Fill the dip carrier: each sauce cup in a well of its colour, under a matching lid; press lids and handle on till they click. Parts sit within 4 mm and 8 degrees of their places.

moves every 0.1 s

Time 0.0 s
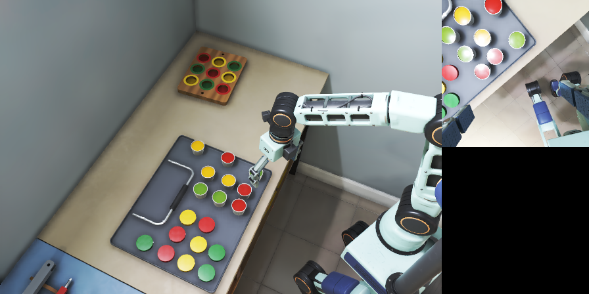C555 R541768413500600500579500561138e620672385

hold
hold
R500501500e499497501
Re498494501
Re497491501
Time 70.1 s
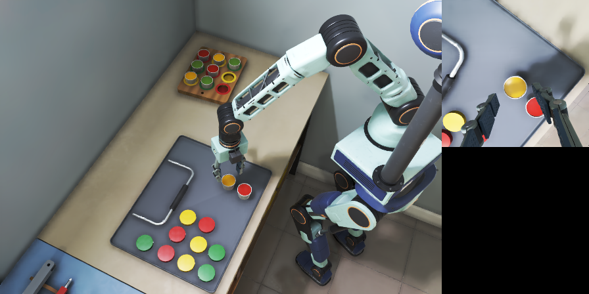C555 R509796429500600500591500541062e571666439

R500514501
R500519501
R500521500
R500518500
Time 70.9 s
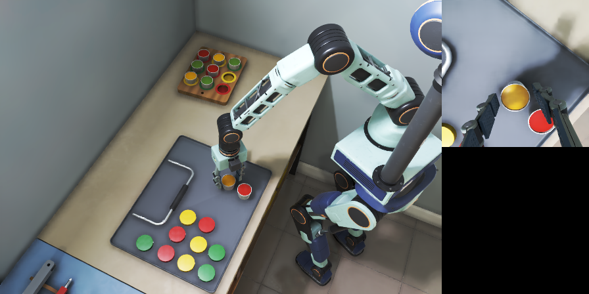C555 R509807430500600500591500541062e566672438

R500499500500500501483
hold
R501500500500500500500
hold
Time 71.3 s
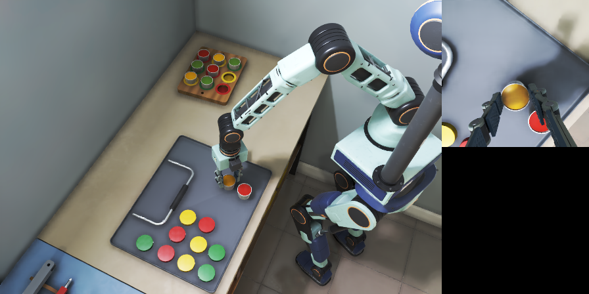C555 R509807430500600500591500541046e566672438

hold
R500500500
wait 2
R500490500
R500478501
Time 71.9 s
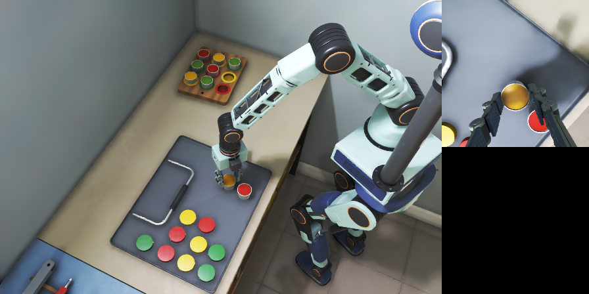C555 R509806430500600500591500541046e567671438

R500467509
R500464521
R499473536
R499487546
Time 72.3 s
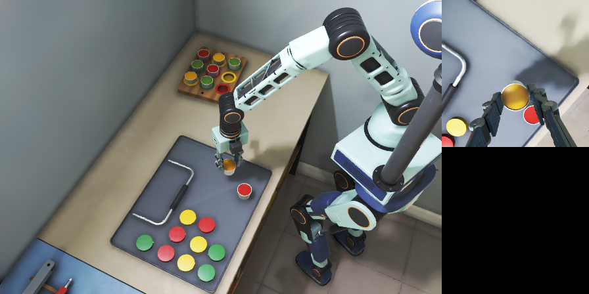C555 R509792438499600500591500541046e574664443

R499496552
R500499553
R500501552
R500501552
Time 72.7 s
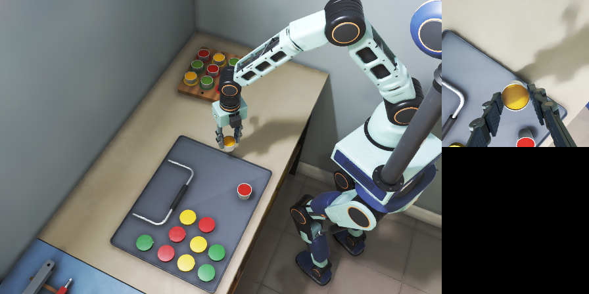C555 R509791461500600500591500541046e574663454

R500501553
R500501552
R499500552
R499500552
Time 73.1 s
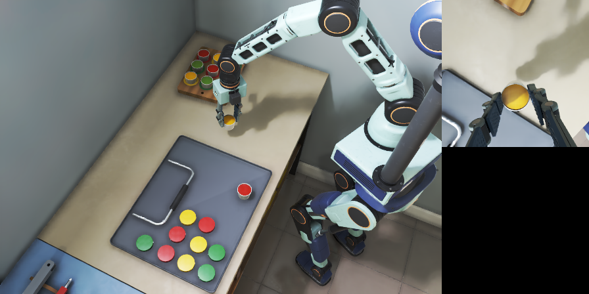C555 R509791485500600500591500541046e573666465

R500501552
R500501552
R500501553
R499500553
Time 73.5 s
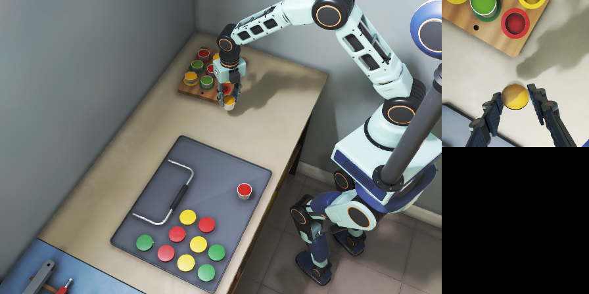C555 R509791508500600500591500541046e572670476

R500500552
R500501551
R500501551
R500501551
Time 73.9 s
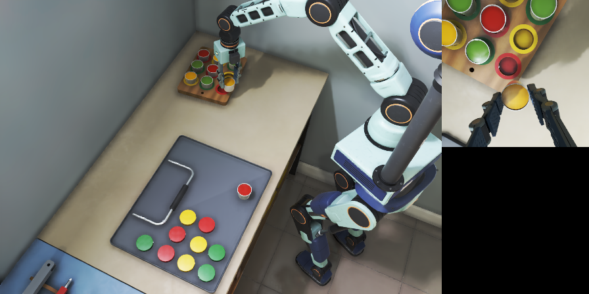C555 R510792530500600499591500541046e572678488

R500501551
R500501547
R500500535
R500500522
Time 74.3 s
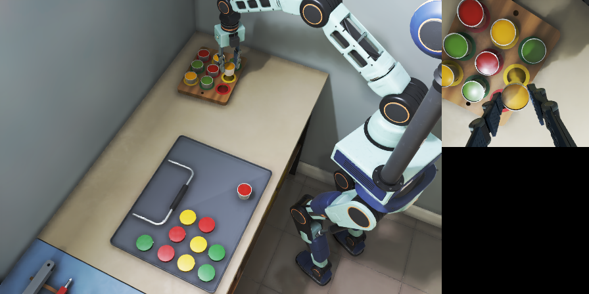C555 R510792550500600499591500541046e571688498

R499500509
hold
R500500500
hold
R500501500
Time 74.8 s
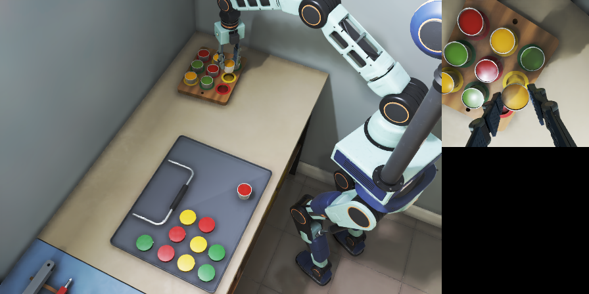C555 R510792553500600500591500541046e571689499

R500508500
R501517500
R501524500
R500525500
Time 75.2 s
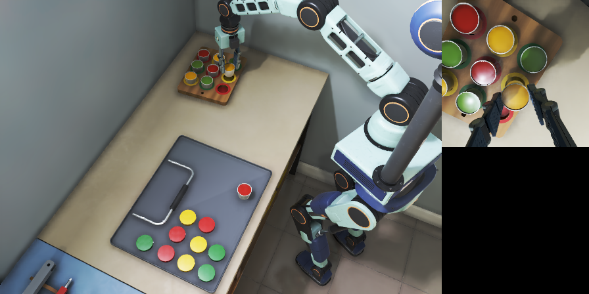C555 R510799553500600500591500541046e570692500

R500521500
R500514500500500500516
R500507500
hold
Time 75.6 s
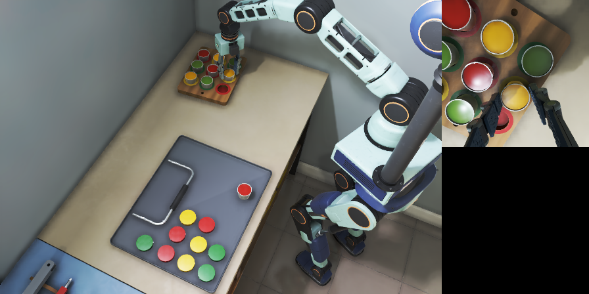C555 R510805553500600500591500541056e569696502

hold
hold
hold
R500489499
R501478496
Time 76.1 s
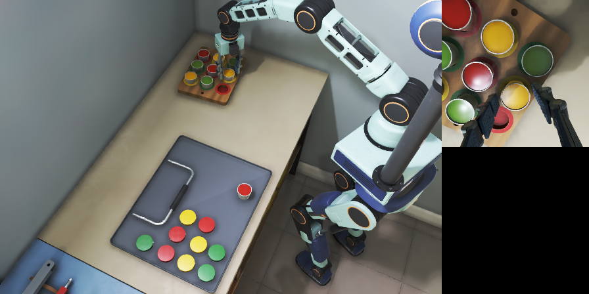C555 R510804553500600500591500541062e569695501

R502475481
R503479464
R504488452
R505496448
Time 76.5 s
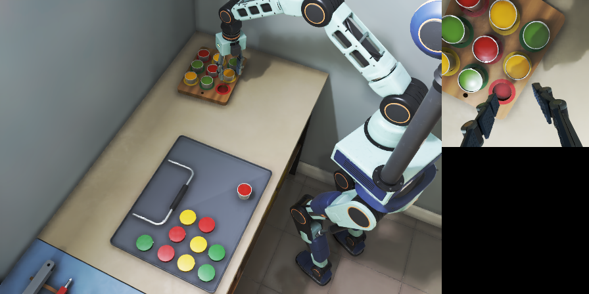C555 R511795539500600500591500541062e571682493

R506500446
R506500446
R506500446
R505500447
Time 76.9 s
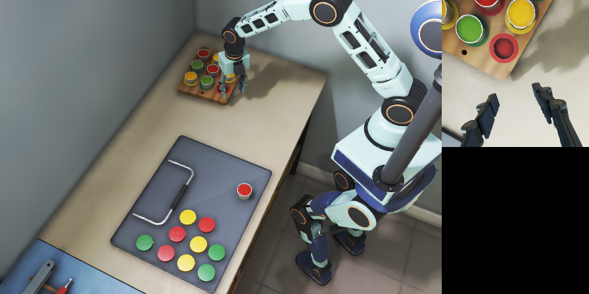C555 R513795515500600501591500541062e573672480

R505500445
R505500446
R505500446
R505500447
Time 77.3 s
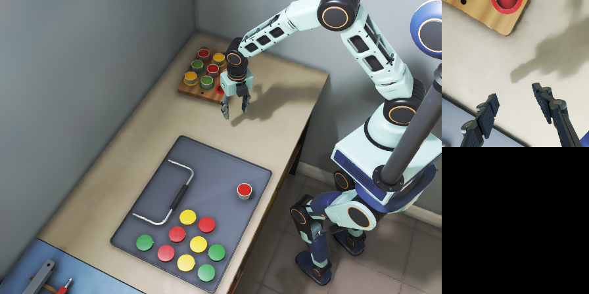C555 R515795491500600500591500541062e575665468

R506500447
R506500446
R506500445
R505500446
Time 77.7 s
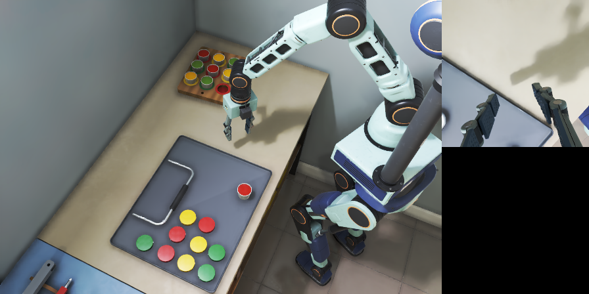C555 R518795468500600500591500541062e576662456

R505500446
R505500447
R506501446
R506500447
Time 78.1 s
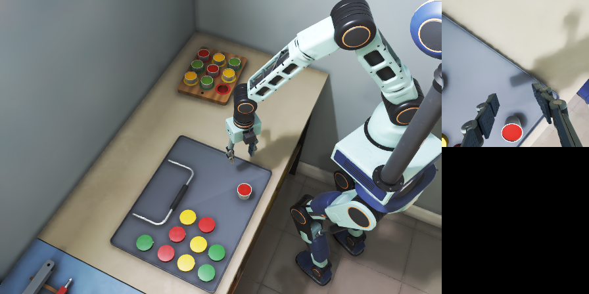C555 R520795444500600500591500541062e578660445

R505500448
R505500452
R504500464
R502500476
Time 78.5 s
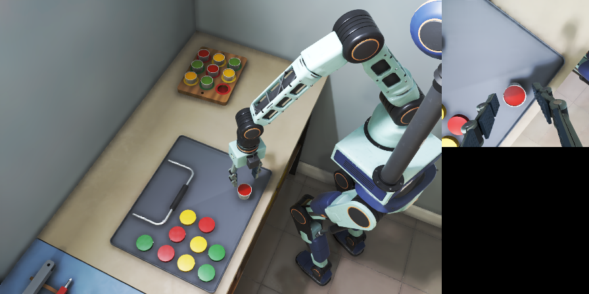C555 R522795424500600500591500541062e579661435

R501500489
hold
hold
hold
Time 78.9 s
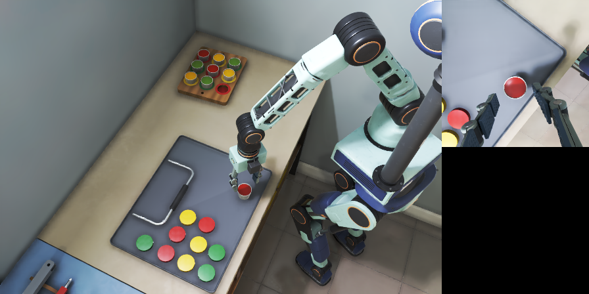C555 R522795421500600500591500541062e579661434

R500507500
R500515500
R500521500
R500522500
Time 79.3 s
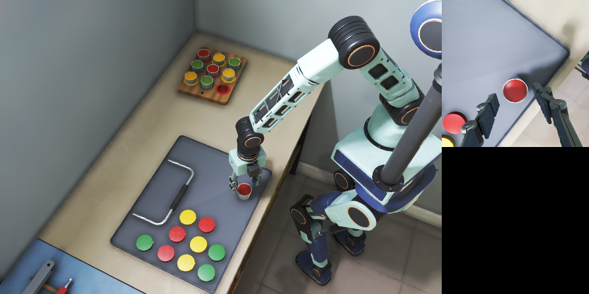C555 R522800421500600500591500541062e575664433

R500518500
R500513500
hold
R500502500
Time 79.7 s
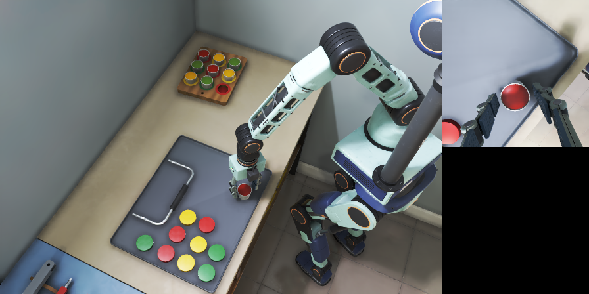C555 R522807421500600500591500541062e572667433

hold
R500500500500500500482
hold
hold
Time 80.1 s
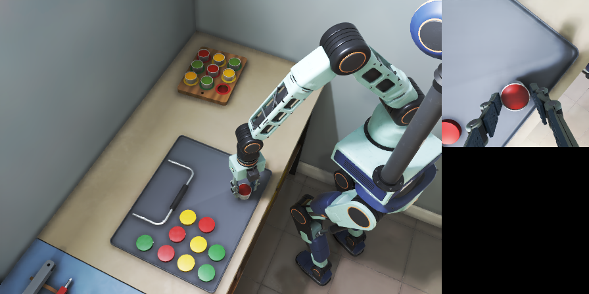C555 R522807421500600500591500541047e572667433

hold
hold
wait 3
R500489500
R500477502
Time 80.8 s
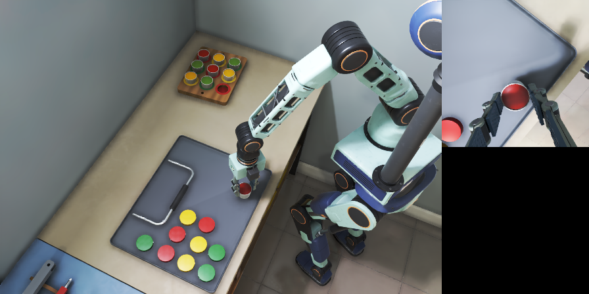C555 R522804421500600500591500541046e573666433

R498467512
R495464524
R493473538
R492488548
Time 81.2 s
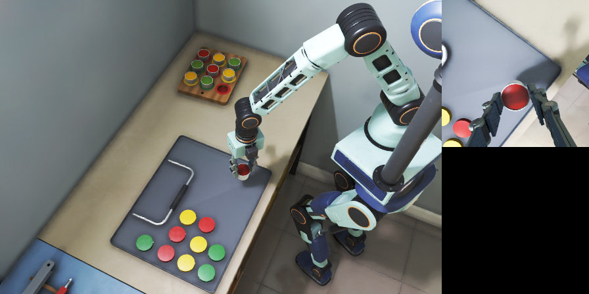C555 R520791433500600500591500541046e580659439

R491498554
R490500554
R491500553
R491501553
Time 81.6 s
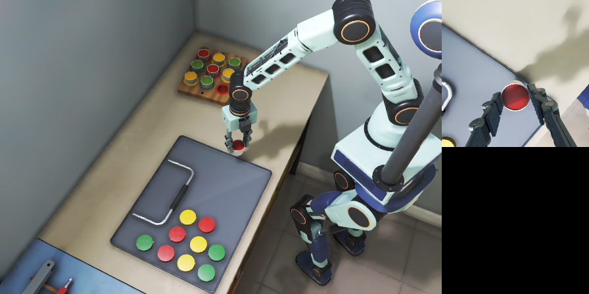C555 R517791454500600499591500541046e578660450

R491501554
R491501555
R492501553
R491500554
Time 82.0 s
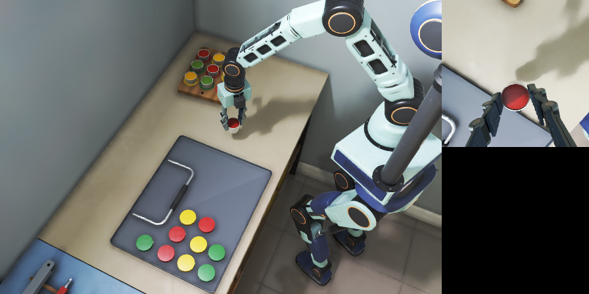C555 R513792481500600499591500541046e575663461

R491501553
R491501554
R491501553
R491500553
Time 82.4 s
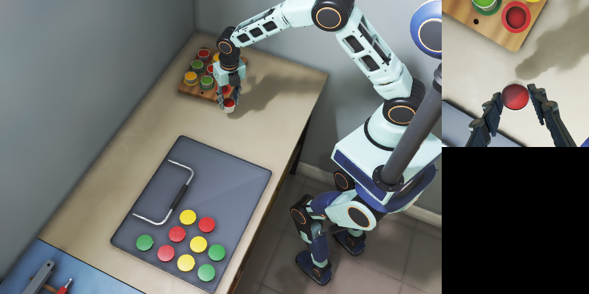C555 R509792502500600499591500541046e572669473

R491500553
R491501554
R491501551
R492501549
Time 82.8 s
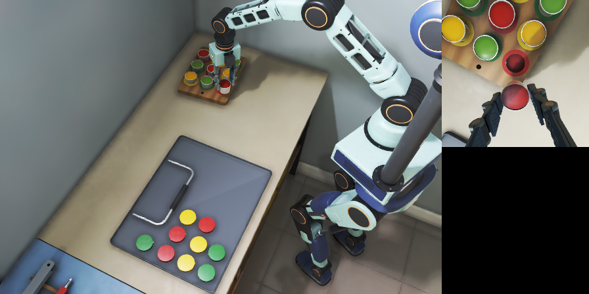C555 R505792528500600499591500541046e569679485

R494501536
R496500523
R498500511
hold
